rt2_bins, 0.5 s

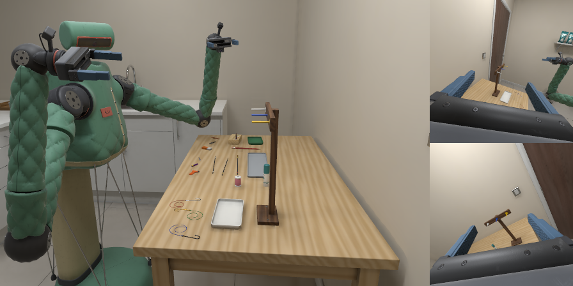R 478 -547 527, 98 19 -7, 15 -92 -36, 110. L 650 226 587, 41 -91 -7, -91 -41 -8, 110. Camera 904 -1326 562, -19 94 -28, 98 19 -2

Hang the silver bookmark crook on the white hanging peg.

0 128 128 155 128 128 128 0 128 128 155 128 128 128 0
